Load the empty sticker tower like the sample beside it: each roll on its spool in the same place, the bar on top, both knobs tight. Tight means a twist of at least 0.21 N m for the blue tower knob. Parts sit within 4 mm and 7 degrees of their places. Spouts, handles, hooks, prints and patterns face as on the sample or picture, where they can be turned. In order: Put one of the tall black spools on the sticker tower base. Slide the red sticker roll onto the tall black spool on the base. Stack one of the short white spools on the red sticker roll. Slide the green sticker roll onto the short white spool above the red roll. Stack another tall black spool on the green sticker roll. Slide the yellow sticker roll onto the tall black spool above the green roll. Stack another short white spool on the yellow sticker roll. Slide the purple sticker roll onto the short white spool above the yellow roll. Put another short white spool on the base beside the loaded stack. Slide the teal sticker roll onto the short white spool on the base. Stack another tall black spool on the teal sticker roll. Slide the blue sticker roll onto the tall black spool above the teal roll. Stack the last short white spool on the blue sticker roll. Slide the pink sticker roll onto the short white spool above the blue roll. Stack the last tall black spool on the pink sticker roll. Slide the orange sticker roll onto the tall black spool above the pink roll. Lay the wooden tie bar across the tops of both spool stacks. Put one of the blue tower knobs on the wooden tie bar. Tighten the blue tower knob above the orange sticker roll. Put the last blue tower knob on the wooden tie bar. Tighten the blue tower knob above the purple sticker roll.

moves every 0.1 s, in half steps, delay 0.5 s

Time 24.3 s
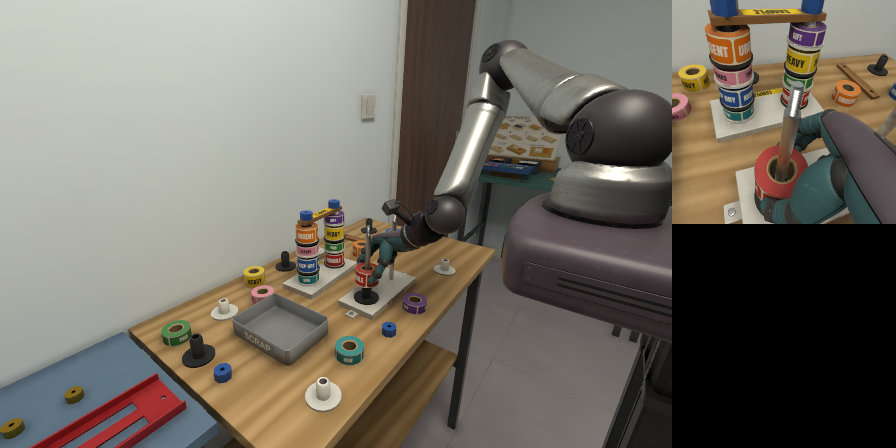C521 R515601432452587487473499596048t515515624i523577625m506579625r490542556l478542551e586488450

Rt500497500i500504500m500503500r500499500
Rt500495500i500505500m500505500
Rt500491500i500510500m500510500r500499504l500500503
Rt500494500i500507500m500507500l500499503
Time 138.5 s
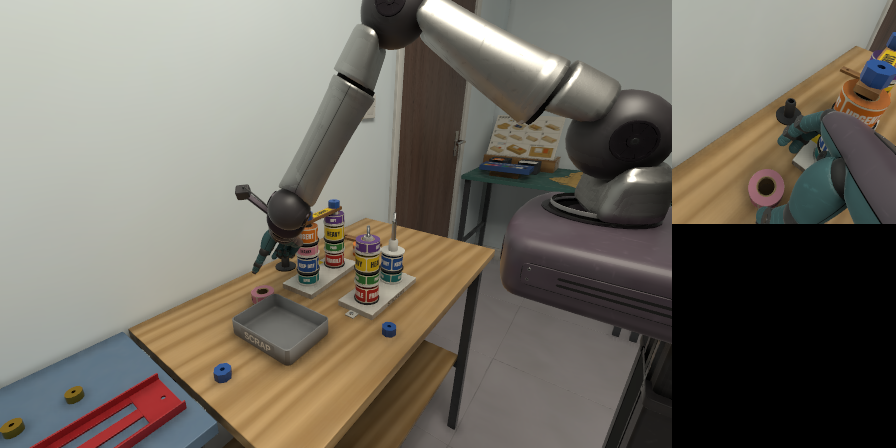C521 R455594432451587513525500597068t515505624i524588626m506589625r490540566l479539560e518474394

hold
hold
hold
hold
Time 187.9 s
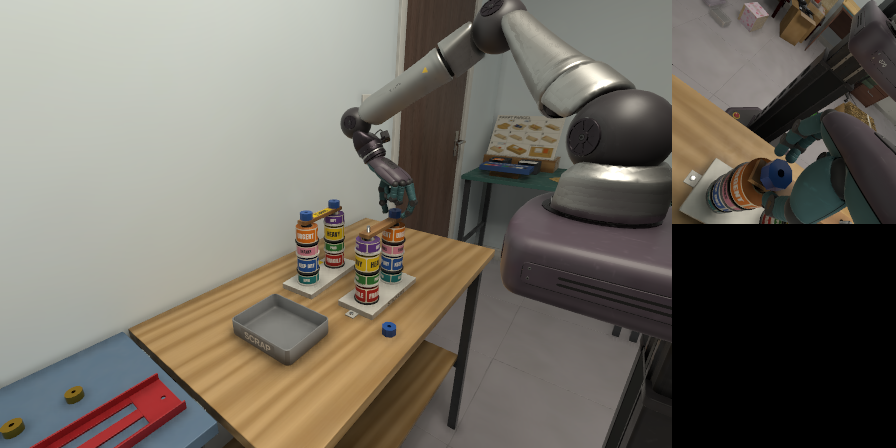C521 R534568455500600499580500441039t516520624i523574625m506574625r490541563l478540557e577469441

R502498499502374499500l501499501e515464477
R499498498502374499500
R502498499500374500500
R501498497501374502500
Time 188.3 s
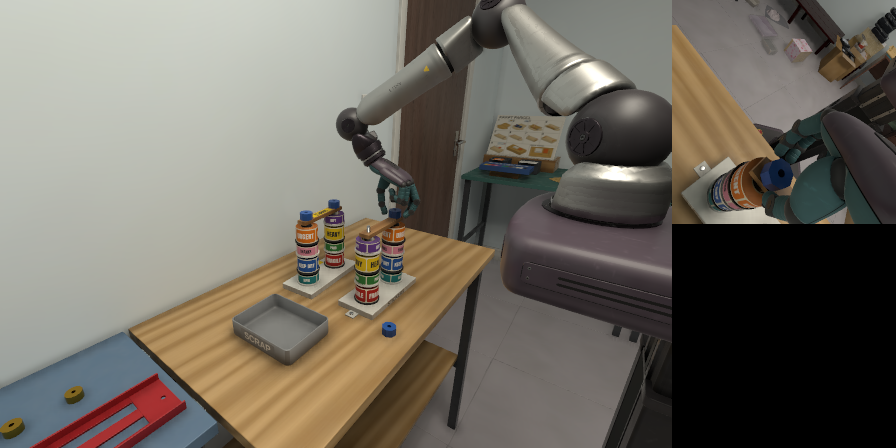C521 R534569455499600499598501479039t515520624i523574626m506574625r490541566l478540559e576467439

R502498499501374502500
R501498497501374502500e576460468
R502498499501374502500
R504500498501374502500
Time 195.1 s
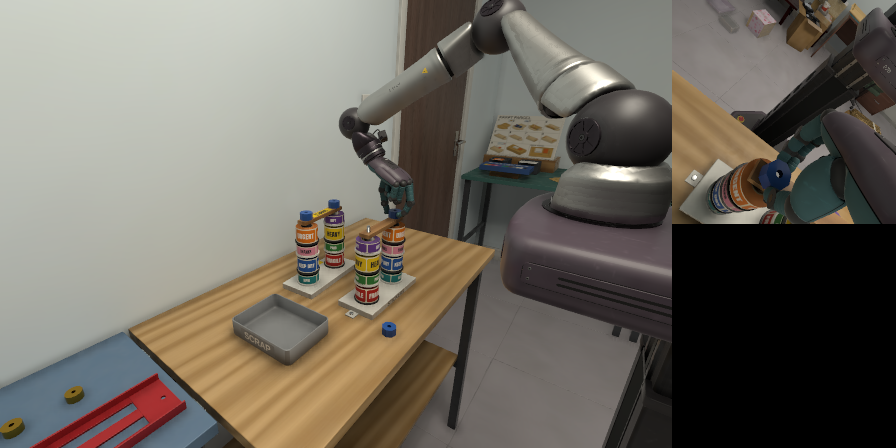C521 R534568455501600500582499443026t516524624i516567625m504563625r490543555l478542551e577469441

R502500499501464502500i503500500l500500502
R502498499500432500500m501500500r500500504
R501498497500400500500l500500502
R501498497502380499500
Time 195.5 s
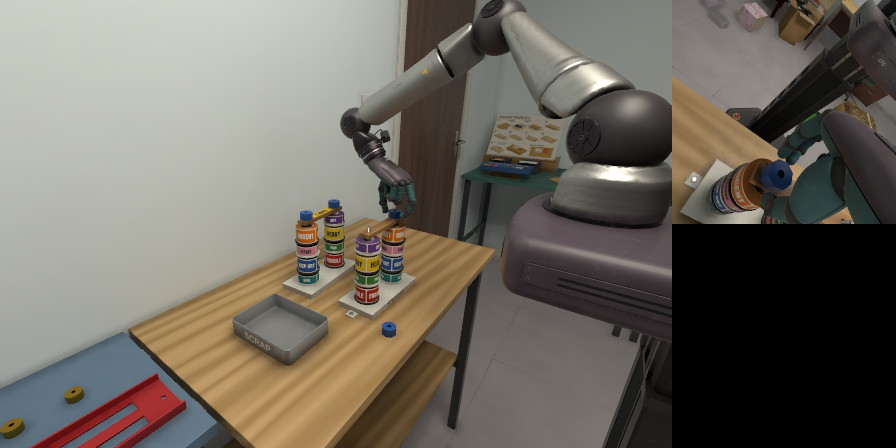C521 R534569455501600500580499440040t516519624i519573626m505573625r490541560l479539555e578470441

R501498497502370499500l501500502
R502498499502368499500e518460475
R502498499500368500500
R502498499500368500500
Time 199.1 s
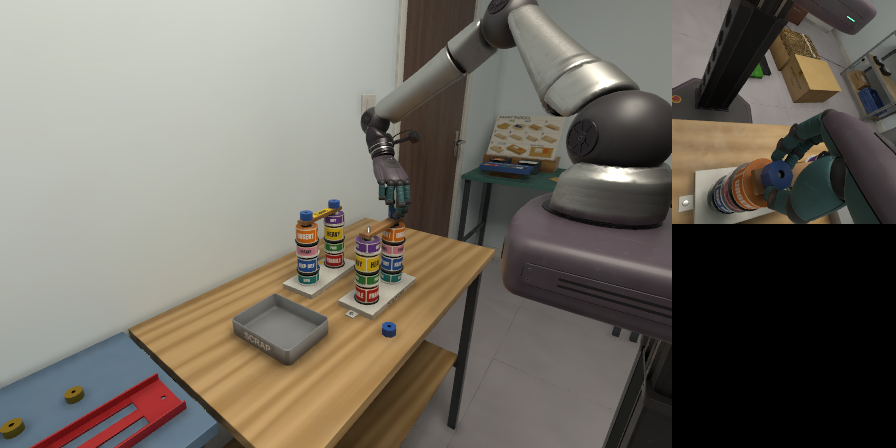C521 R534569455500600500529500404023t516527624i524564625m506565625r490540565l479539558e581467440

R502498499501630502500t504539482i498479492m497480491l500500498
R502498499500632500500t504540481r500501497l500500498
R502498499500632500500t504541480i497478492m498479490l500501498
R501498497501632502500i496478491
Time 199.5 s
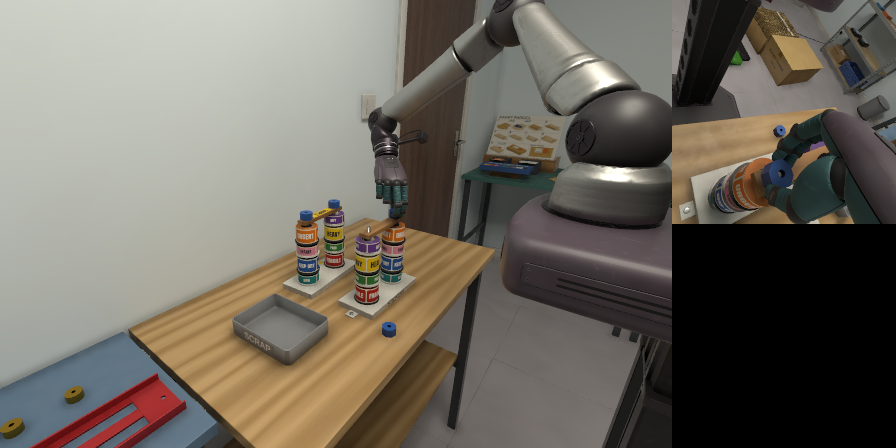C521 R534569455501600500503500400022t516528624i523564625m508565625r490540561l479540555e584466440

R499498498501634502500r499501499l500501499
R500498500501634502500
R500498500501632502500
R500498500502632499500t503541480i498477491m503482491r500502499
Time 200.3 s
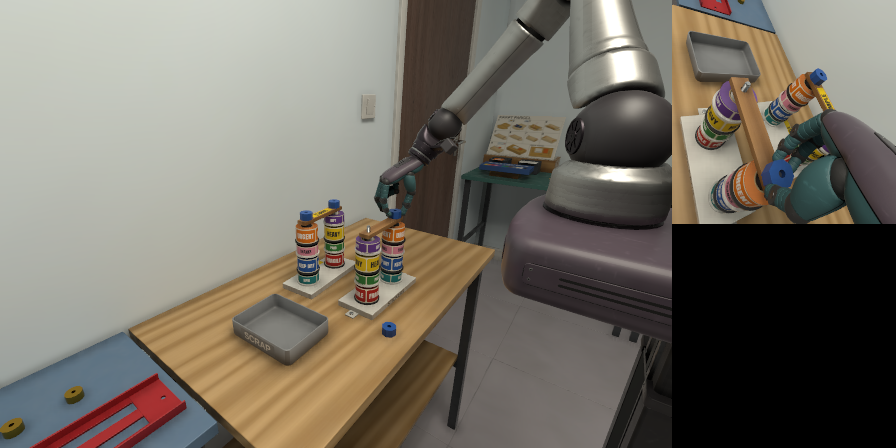C521 R534569455500600500400500499021t516528624i523564625m502563625r490542557l478542551e604450425

R502498499500632500500e419516535
R502498499500632500500t508541480m499479489
R502498499500632500500
R501498497499632498500e407536537
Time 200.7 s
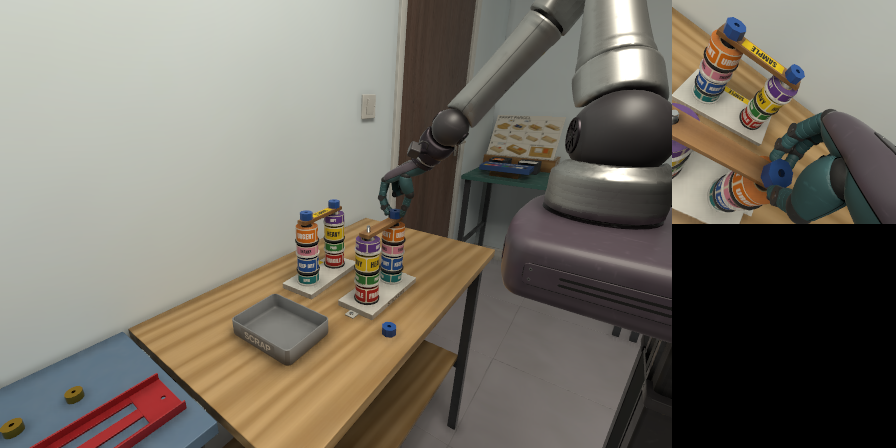C521 R534569455500600500430500572021t513528624i526563625m506565625r490543556l478542551e609448422

R499498498499632498500
R499498498499632498500t512541480
R501498497500632500500
R502498499500632500500e458550531
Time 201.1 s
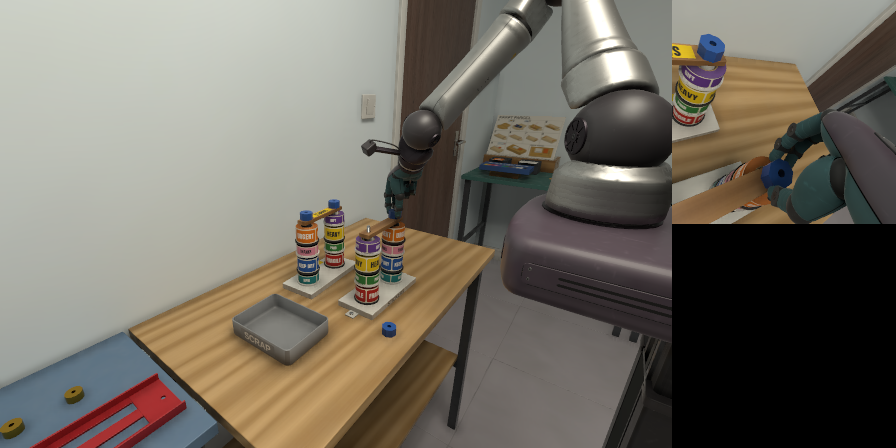C521 R534569455499600500504500600021t512528624i527563625m508565625r490543556l478542551e598451428

R502496499500632500500t513541479m495478489
R500498500498632501500
R502498499500632500500t513542479i494477490
R502498499501618502500t503523493i496488496m502490496
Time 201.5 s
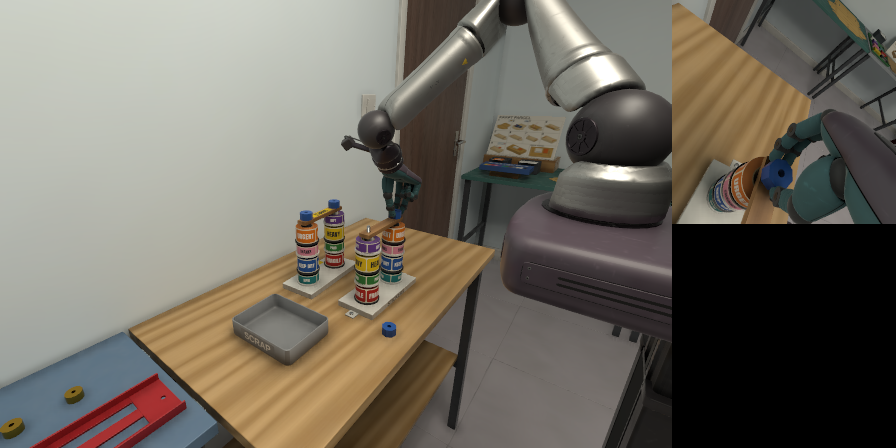C521 R534569455500600500575500567021t511528624i527563625m510566625r490543556l478542551e582458434

R503496501501594502500t494500500i501499500m505504501
R504496503501562502500t493498500i501501500m504507502
R503498501500534500500t495497499i501503499m501507500
Rt498492499i500509499m501511500r500499502l500499501
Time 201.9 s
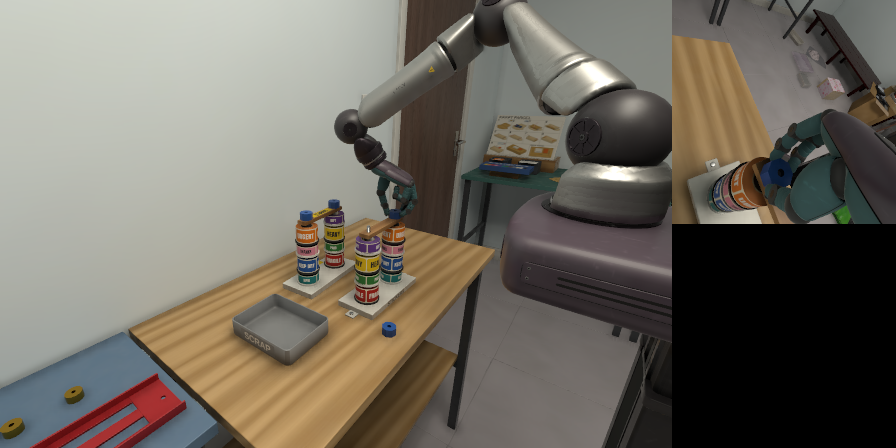C521 R534569455500600500600500492019t518528624i526564625m503561624r490543556l478542551e576466439

Rt500493500i498508500r500500504l500499504
Rt501496500i498505500m500504500r500499505l500499503
Rt502500500i498501500r500497505l501499505
R502500499501486502500t501502500m499498500r500497504
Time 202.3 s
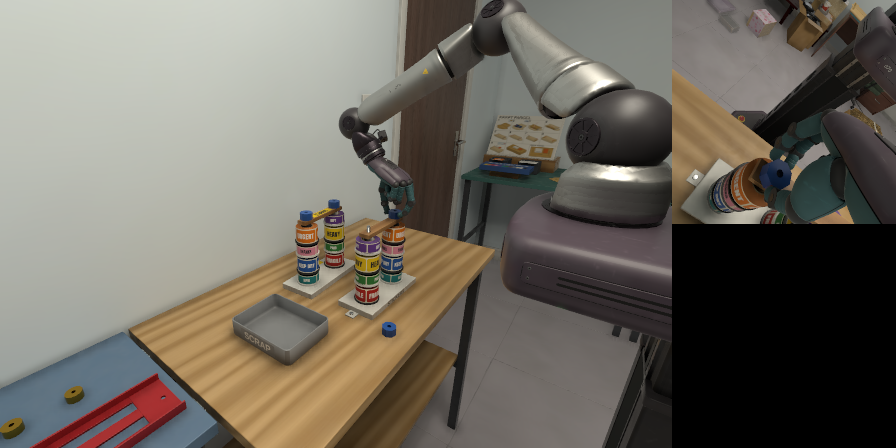C521 R534568455500600500582500442026t514525624i527566626m506566625r490543556l478542551e578470442

R502500499501462502500r500498503l501499504
R502498499500430500500r500500502l500500502
R499498498500400500500r500500502l500500502
R499498498500380500500e494472480
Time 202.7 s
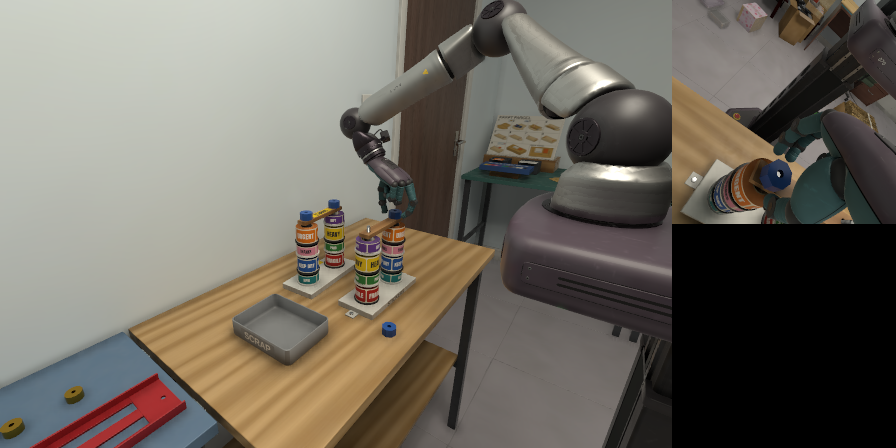C521 R534569455501600500580499440041t514519624i525574625m507575625r490542560l478540554e578470442

R501498497500370500500r500501501
R502498499500368500500
R502498499500368500500
R502498499502368499500e546454472
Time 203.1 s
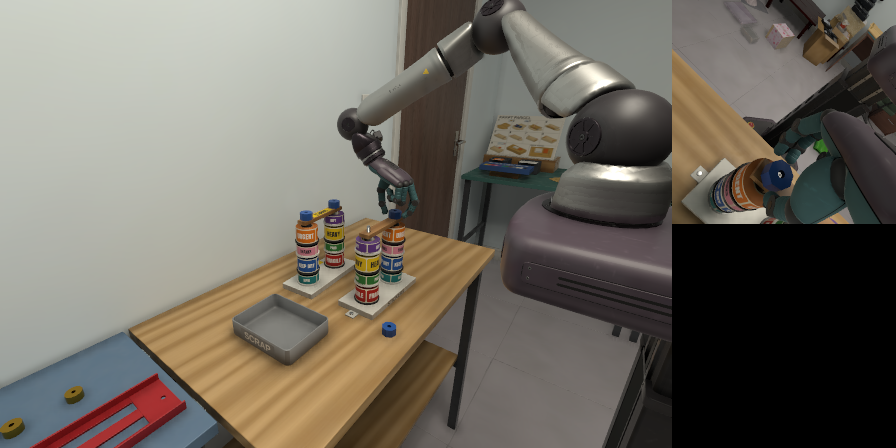C521 R534569455500600500593500463038t515520624i524574625m506573625r490540565l479539559e577469441

R502498499502368499500
R501498497500366500500
R501498497500366500500e586460466
R503498496500368500500
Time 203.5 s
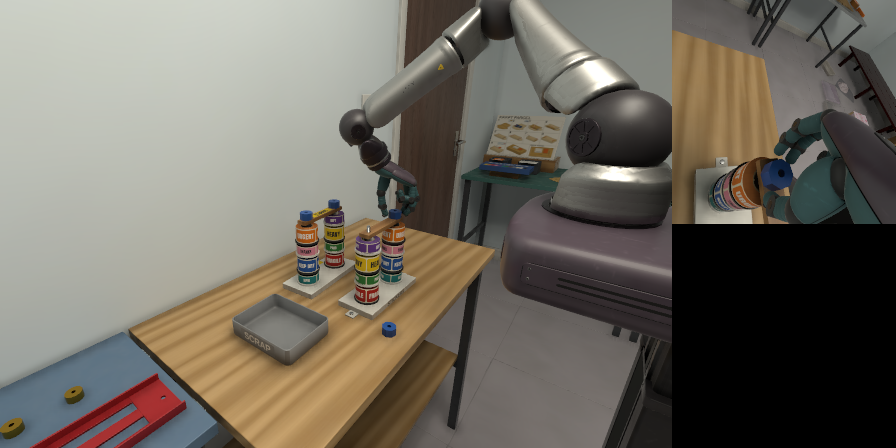C521 R534569455500600500592500539038t515520624i524574625m506573625r490540566l479539560e578463437

R504498498501368502500e602476467
R502498499501368502500
R502498499501368502500e587488468
R504498500500368500500
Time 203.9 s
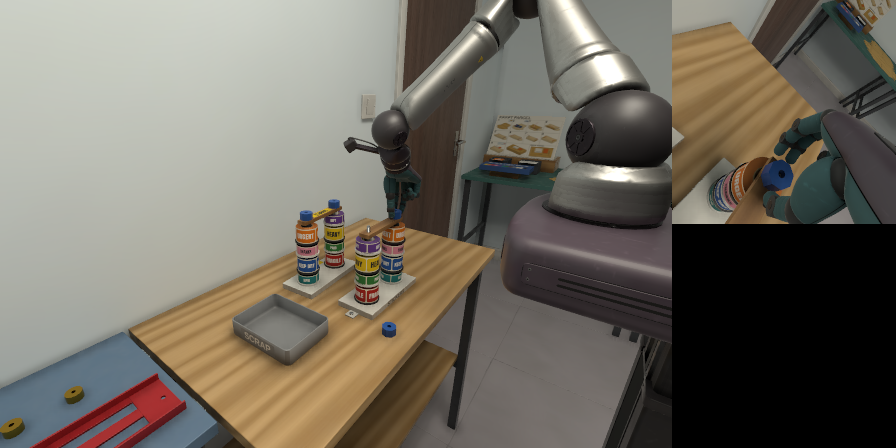C521 R534569455500600500535500594038t514520624i524574625m506573625r490541566l479539560e587455432

R503498501499368503500
R502496504499368503500
R499496503499368503500
R504498503498368501500
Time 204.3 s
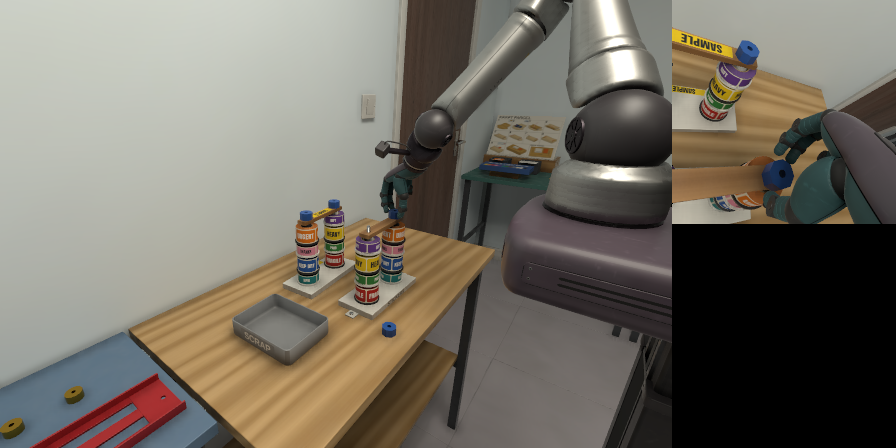C521 R533569455501600500456500590038t514520624i524574625m506573625r490541566l479539560e603450426

R505500502497368499500e461536547
R506500503499368498500
R504500503500368500500
R502498504500382500500t501504500i499496500m500496500
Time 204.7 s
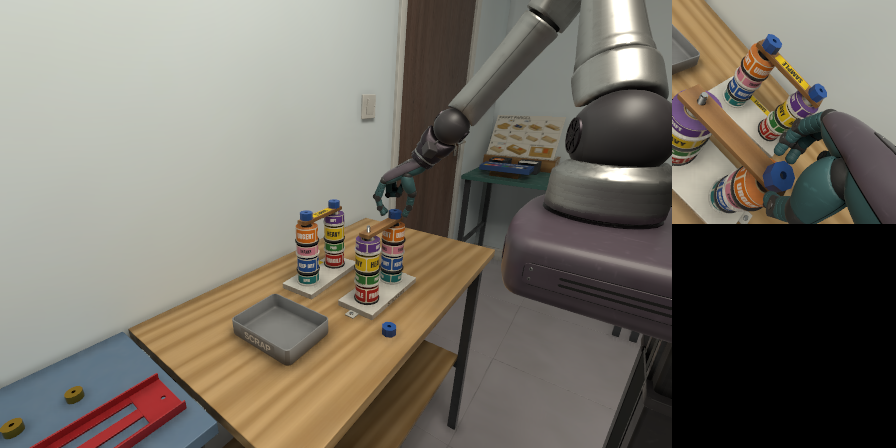C521 R533569454500600501405500530038t514520624i524574625m506573625r490541566l479539560e607447421

R502498504499406498500
R502498504499438498500i500496500m500495500
R500500500499468498500t500503500i500496500m500495500
Ri500496500m500495500
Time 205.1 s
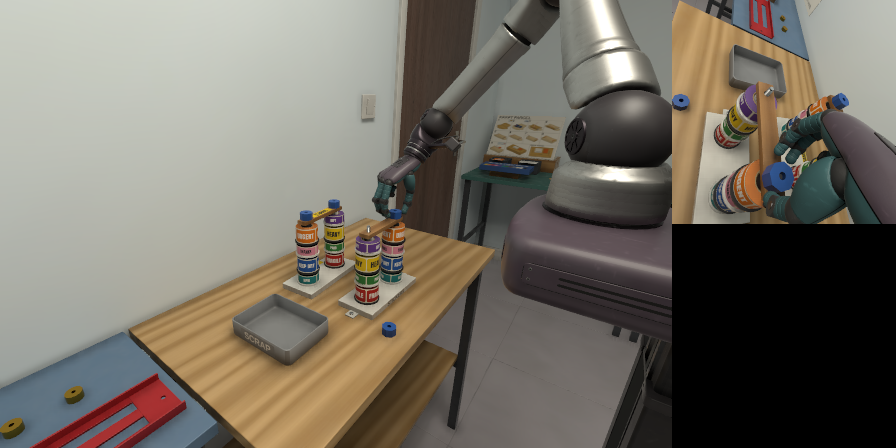C521 R534569454500600501413500451038t514520624i524574625m506573625r490541566l479539560e600451428

Rt500503500i500496500m500501500
R500498500t500499500i500496500
Ri500501500m500499499
R500498500500514500500t501516496i499493498m500490497r500500499l500500498
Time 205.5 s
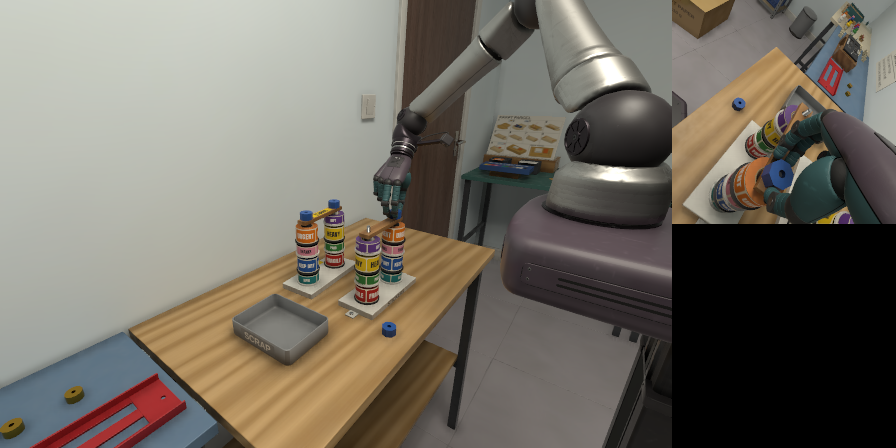C521 R534568455500600500450500413030t515524624i524569625m506568625r490541566l479539560e594459435

R500500500501538502500t502525492i498488496m500486495r500500497
R502498499501570502500t503528491i498486496m500486495l501500497
R501498497501602502500t503528489i498486495m499485494r500500497
R501498497500622500500r500500497l501501498e538446447
R501498497500632500500t503529489r500500497l500500498
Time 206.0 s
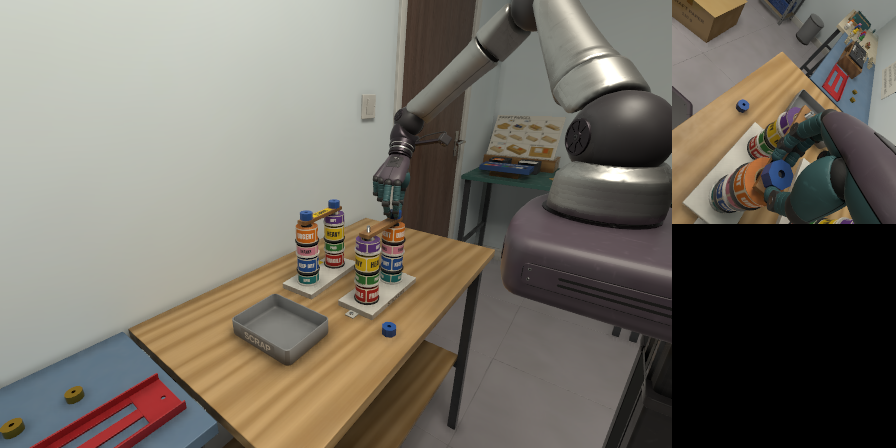C521 R534569455501600500452500412028t515524624i524566625m506568625r490541566l479539560e593460436

R499498498500634500500t503531487i497485495m500485493r500500497l500500498
R499498498501634502500t504535485i497483494m500483492r500500497l500500498
R500498500501634502500t504539482i497481493m500481491l500501498
R502498499502634499500t504540481r500501498l500501498
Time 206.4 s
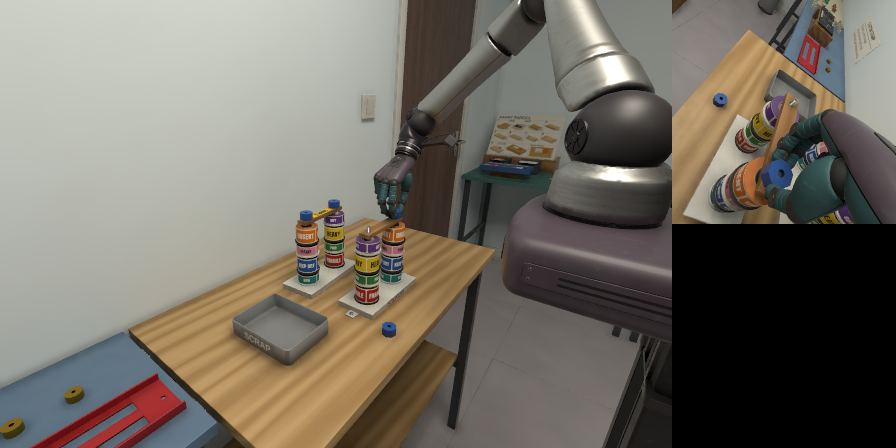C521 R534569455500600500425500434023t516528624i524565625m506566625r490540563l479539557e598456432

R502498499501634497500l500501498
R502498499502634499500r499501498e501532536
R502498499500634500500
R502498499503634501500e420524541
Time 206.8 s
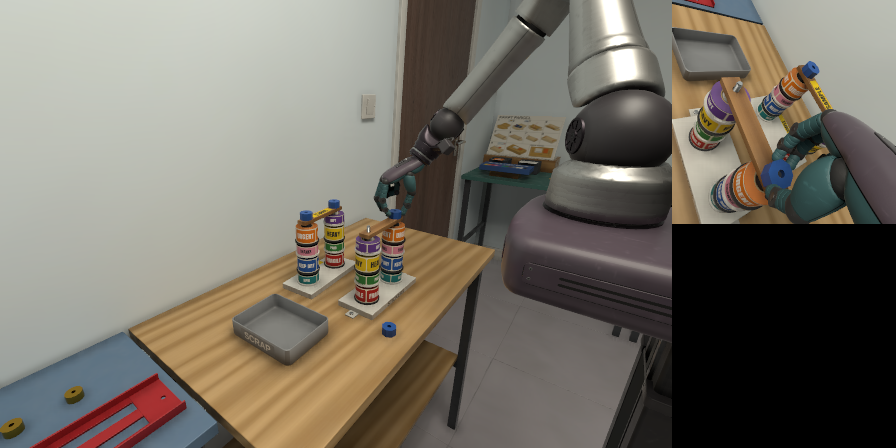C521 R534569455500600500400500509022t515527624i524564625m505564624r490540559l479540554e603447423

R502498499502634499500r500502499l500501499
R502498499502634499500
R502498499499626498500e408534536
R502498499499614498500
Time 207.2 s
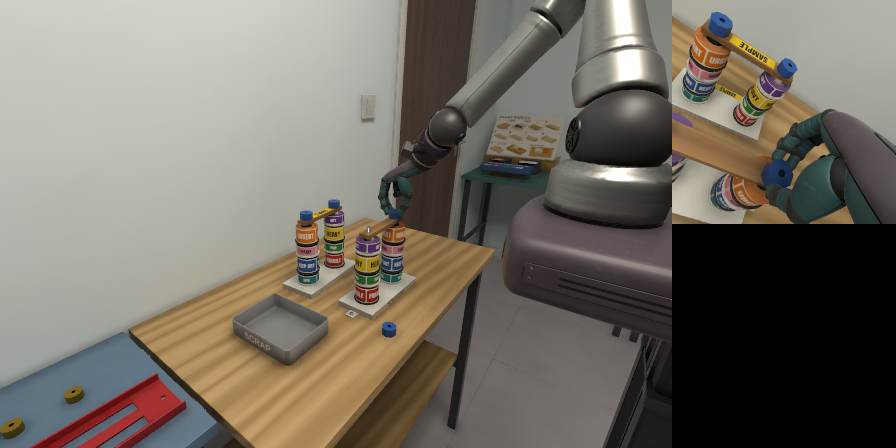C521 R534569455500600499438501579021t515528624i524565625m504565625r490541557l478541552e610450424

R504498498499598498500
R504498498499582498500
R504498498500572500500
R504498498500566500500e475528517
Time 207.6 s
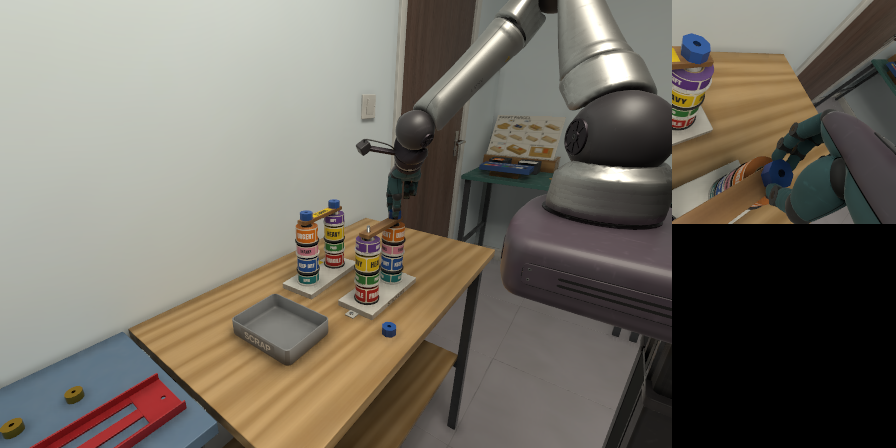C521 R534569455499600500515500599021t515528624i524565625m504565625r490543556l478542551e594454431

R504498498500566500500
R503498496500566500500
R504498498500566500500
R503498496500564500500
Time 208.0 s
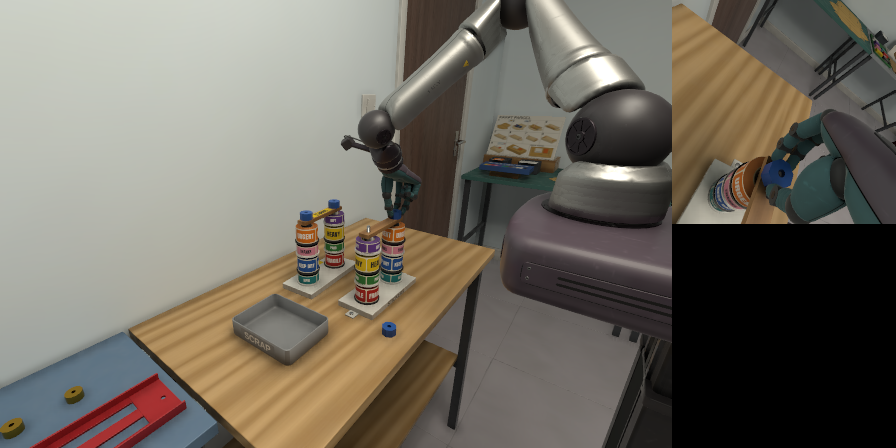C521 R534569455500600500571500571021t515528623i524565625m504565625r490543555l478542551e583460435

R504498495498560501500t510538482i496480492m501480490
R504498495498550501500
R503496496498542501500
R501496497500536500500t514539482
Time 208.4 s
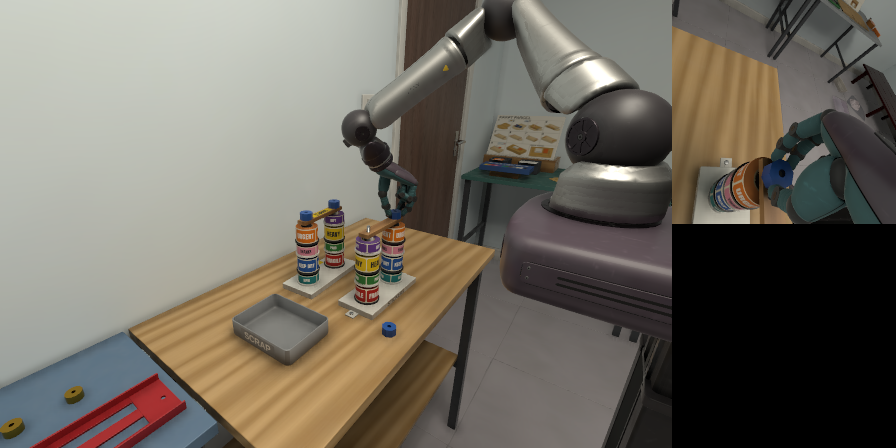C521 R534569455500600500593500537021t512529623i525564625m504565625r490543555l478542551e579464438

R501496497501536502500
R501496497501534502500t517539481
R501498497501536502500
R501498497500536500500
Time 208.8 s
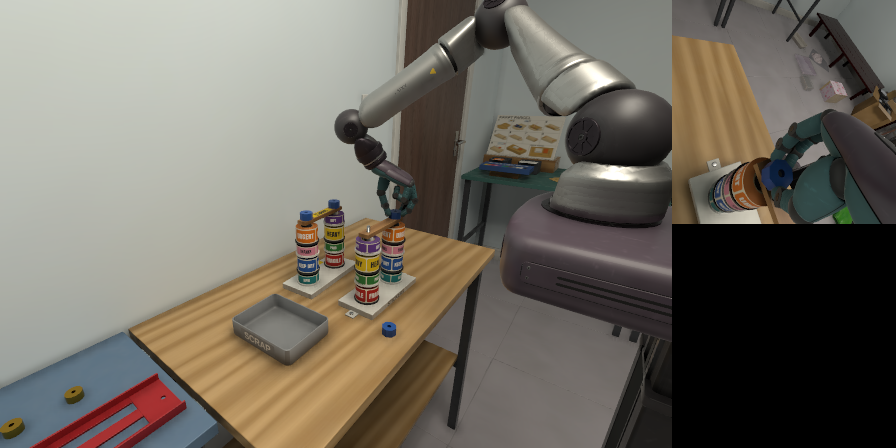C521 R534569455500600500600500502020t508529623i525563624m508565625r490543555l478542551e577467440

R501496497500530500500t519539481m496479490
hold
Rt520540480
hold
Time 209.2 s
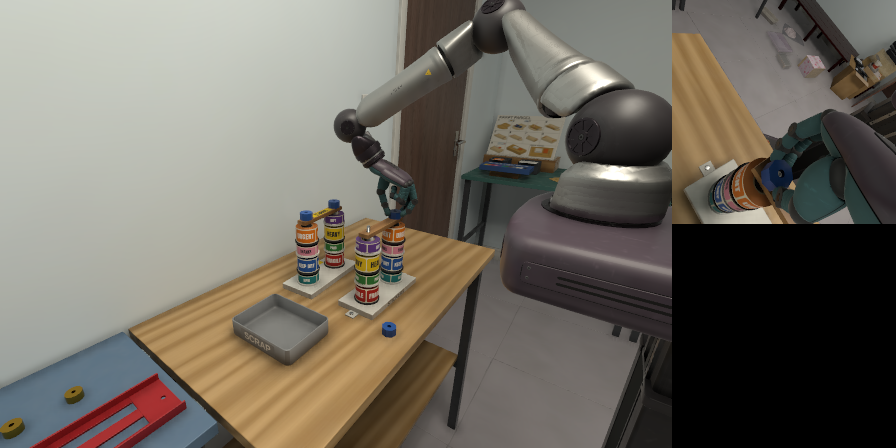C521 R534569455501600500598500480020t508529623i526563624m509565625r490543555l478542551e577469441

Rt521540479i495481492m500480490
hold
Rt512522493i497490497m500490496
R502494499t499500500i500499500m499500500
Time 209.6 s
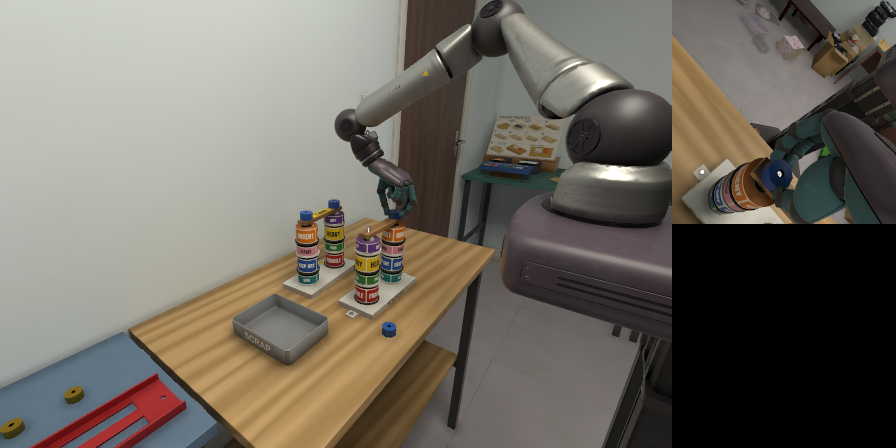C521 R534569455501600500593499464019t508529623i526563624m506565625r490543555l478542551e577470442

Rt499498500i500502500m500502500
Rt500496500i500504500m500504500
R498494492501498502500t502490500i500510500m500510500r500499502l500499501
R494488476501490502500t505489500i499513500m501510500r500496503l501497503
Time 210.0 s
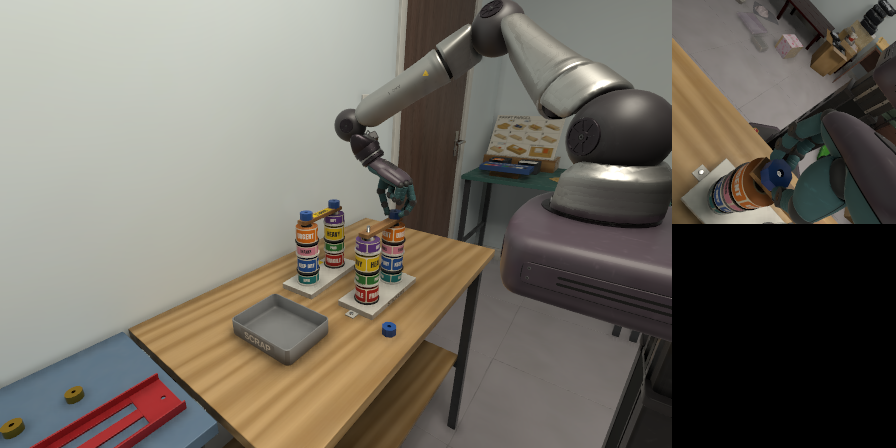C521 R534569455501600500593499464019t509529623i526563624m505564625r490543555l478542551e577470442

R489484452501480502500t505494501i498507500m501506500r500499505l500498504e496484488
R485482424501470502500t504499501r500499504l501499506
R485490402500462500500t503501501r500501505l501499505
R488502387500458500500r500499505
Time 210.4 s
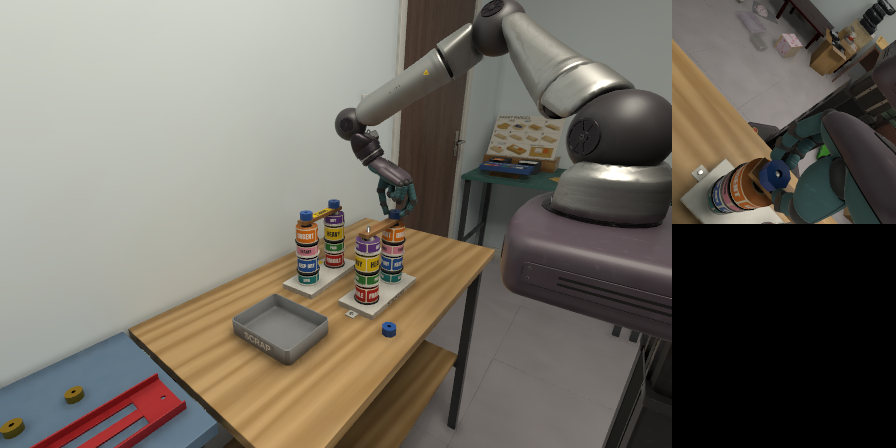C521 R534568455501600500593499463025t507526623i526566625m505567625r490543555l478542551e577470442

R493518382500456500500l500500502
R499530381500454500500r500500502
R504540381498454501500r500500501l500500501
R505546385498454501500
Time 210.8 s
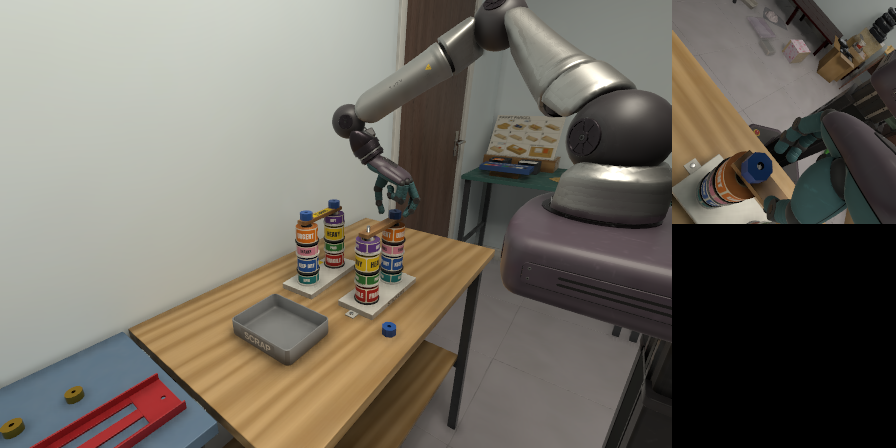C521 R532566448500600501596500472044t513517624i524576625m506576625r490541560l478540555e577467440

R505556389498454501500
R503566397501454502500e415544492
R499582411500454500500
R494596431500454500500
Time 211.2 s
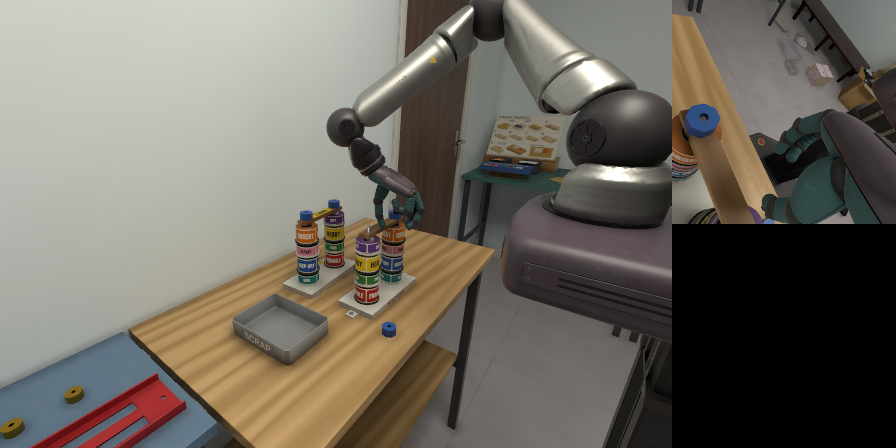C521 R530568428500600501600500499043t515518624i524576625m506576625r490540565l479539559e571464436

R488602455498456501500
R487598480498460501500
R487582498499466503500
R490564507501474502500
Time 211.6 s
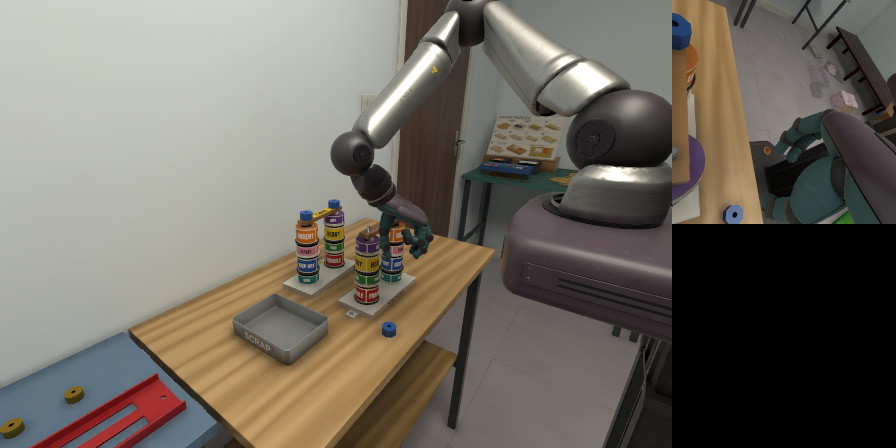C521 R531578408499600501596500527043t515518624i524576625m506576625r490540566l479539559e559468434

R493540508501482502500
R497520506
R499506503
R503500501500500500500
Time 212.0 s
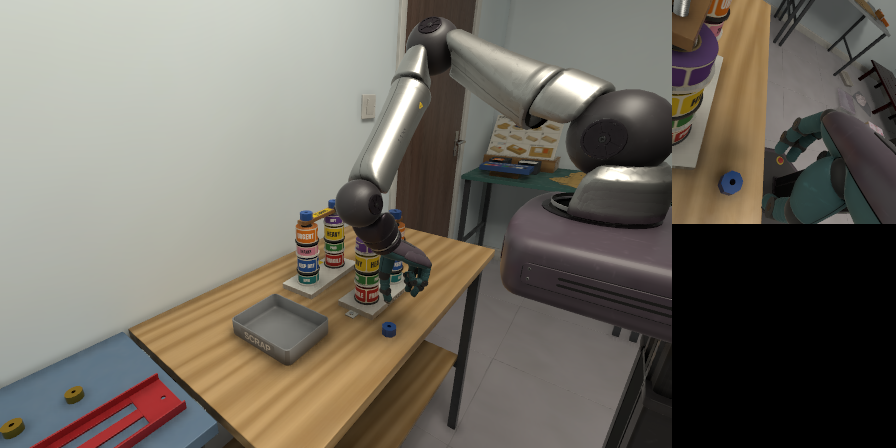C521 R529595399499600500586500552043t515518624i524576625m506576625r490540566l479539559e542481431

hold
hold
hold
hold
